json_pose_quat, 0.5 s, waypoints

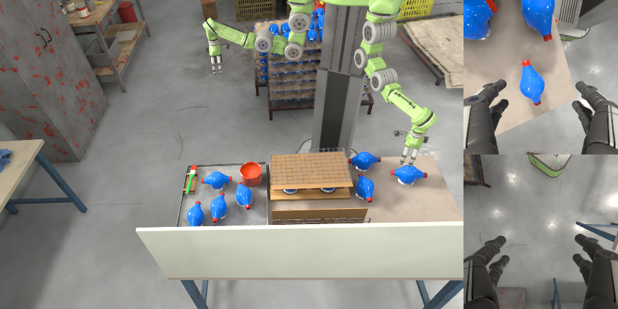R 261 -649 341, 0 0 -100, 84 55 0, 111, tips 19 -64 146, 18 64 147, -18 64 147, -18 -64 147. L 343 495 188, -16 -2 -99, -98 -11 17, 112, tips 19 64 147, 18 -64 147, -18 -64 147, -18 64 147. Base. Camera 1606 471 1396, -52 -44 -73, -54 83 -12
{"right": {"position": [0.261, -0.649, 0.341], "rotation": [0.000, -0.475, -0.880, 0.000], "gripper": 0.111, "thumb": [0.019, -0.064, 0.146], "index": [0.018, 0.064, 0.147], "middle": [-0.018, 0.064, 0.147], "ring": [-0.018, -0.064, 0.147]}, "left": {"position": [0.343, 0.495, 0.188], "rotation": [0.063, 0.742, -0.665, -0.054], "gripper": 0.112, "thumb": [0.019, 0.064, 0.147], "index": [0.018, -0.064, 0.147], "middle": [-0.018, -0.064, 0.147], "ring": [-0.018, 0.064, 0.147]}, "base": [0.000, 0.000, 0.000]}

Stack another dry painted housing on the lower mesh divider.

{"right": {"gripper": 0.112, "ring": [-0.018, -0.063, 0.147]}, "left": {"position": [0.341, 0.533, 0.138], "rotation": [-0.001, 0.827, -0.562, -0.002]}}
